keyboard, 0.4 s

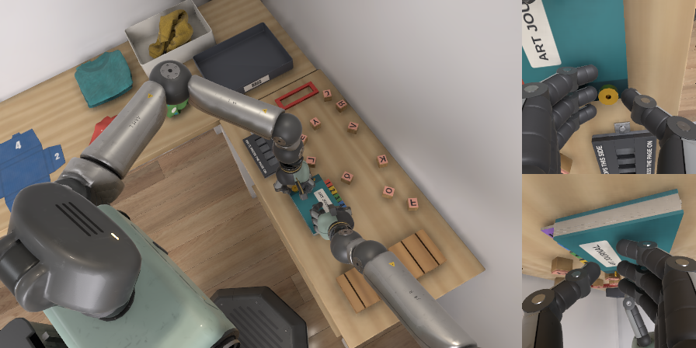R 32 1038 402, -13 74 66, -98 2 -21, 16, tips 0 -18 145, 23 16 146, 0 16 146, -23 16 147. L -60 1049 487, -1 100 0, -97 0 -26, 24, tips 0 22 145, 23 -20 146, 0 -20 147, -23 -20 146. Base. Camera 1892, -14 88 45, 99 15 0

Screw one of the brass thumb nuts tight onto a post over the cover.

L> f2 q31 x21 thumb 0 -4 -2 index 0 1 -1 middle 0 2 -1 ring 0 1 0
